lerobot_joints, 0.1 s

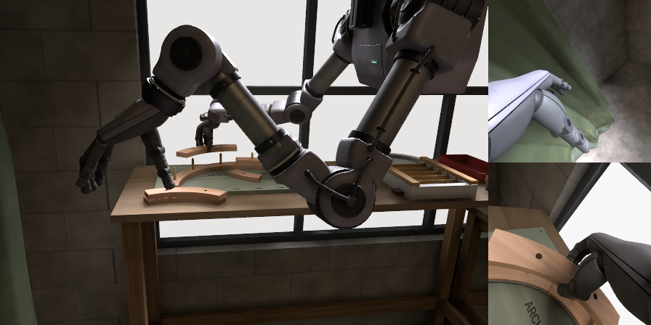R joints 23 33 61 6 -59 43, 535 -630 101, -1 0 -100, 63 -78 0, 44, tips 15 16 124, 23 75 125, 5 75 125, -13 74 122, -33 69 109. L joints 23 15 117 15 -102 7, 529 328 291, 0 0 -100, -100 0 0, 96, tips 15 12 123, 26 -105 124, 5 -106 125, -16 -106 122, -40 -102 103. Torso joints 779. Base. Camera 340 886 493, 2 -96 -29, -100 -2 1
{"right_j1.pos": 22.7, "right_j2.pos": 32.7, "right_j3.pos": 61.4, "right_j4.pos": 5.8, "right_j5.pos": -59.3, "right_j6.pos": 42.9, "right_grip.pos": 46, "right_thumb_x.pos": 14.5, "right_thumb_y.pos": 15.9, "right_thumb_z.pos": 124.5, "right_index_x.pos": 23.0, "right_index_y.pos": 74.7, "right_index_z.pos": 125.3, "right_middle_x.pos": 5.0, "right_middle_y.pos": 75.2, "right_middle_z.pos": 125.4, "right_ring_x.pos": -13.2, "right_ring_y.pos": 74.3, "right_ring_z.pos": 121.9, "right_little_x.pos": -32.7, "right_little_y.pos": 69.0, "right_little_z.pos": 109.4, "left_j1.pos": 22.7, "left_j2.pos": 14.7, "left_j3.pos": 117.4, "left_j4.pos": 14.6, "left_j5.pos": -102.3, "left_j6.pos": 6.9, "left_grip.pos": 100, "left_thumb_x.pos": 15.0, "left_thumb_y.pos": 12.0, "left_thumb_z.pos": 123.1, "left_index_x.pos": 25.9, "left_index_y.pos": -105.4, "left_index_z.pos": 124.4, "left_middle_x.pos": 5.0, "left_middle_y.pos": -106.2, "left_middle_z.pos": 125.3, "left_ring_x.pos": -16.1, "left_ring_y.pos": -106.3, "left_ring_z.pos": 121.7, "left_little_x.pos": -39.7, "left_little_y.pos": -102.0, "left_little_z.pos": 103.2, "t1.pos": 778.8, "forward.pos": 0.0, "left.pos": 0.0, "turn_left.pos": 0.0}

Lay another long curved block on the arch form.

{"right_j1.pos": 22.9, "right_j2.pos": 32.4, "right_j3.pos": 59.7, "right_j4.pos": 5.5, "right_j5.pos": -57.7, "right_j6.pos": 42.7, "right_grip.pos": 30, "right_thumb_x.pos": 16.4, "right_thumb_y.pos": 34.9, "right_thumb_z.pos": 121.4, "right_index_x.pos": 22.0, "right_index_y.pos": 64.9, "right_index_z.pos": 123.5, "right_middle_x.pos": 5.0, "right_middle_y.pos": 69.3, "right_middle_z.pos": 123.6, "right_ring_x.pos": -13.2, "right_ring_y.pos": 72.9, "right_ring_z.pos": 121.6, "right_little_x.pos": -32.5, "right_little_y.pos": 69.4, "right_little_z.pos": 109.3, "left_j1.pos": 22.7, "left_j2.pos": 14.6, "left_j3.pos": 117.4, "left_j4.pos": 14.5, "left_j5.pos": -102.3, "left_j6.pos": 6.8, "left_grip.pos": 100, "left_thumb_x.pos": 15.0, "left_thumb_y.pos": 12.0, "left_thumb_z.pos": 123.1, "left_index_x.pos": 25.9, "left_index_y.pos": -105.4, "left_index_z.pos": 124.4, "left_middle_x.pos": 5.0, "left_middle_y.pos": -106.2, "left_middle_z.pos": 125.3, "left_ring_x.pos": -16.1, "left_ring_y.pos": -106.3, "left_ring_z.pos": 121.7, "left_little_x.pos": -39.7, "left_little_y.pos": -102.0, "left_little_z.pos": 103.2, "t1.pos": 778.8, "forward.pos": 0.1, "left.pos": 0.0, "turn_left.pos": 0.0}
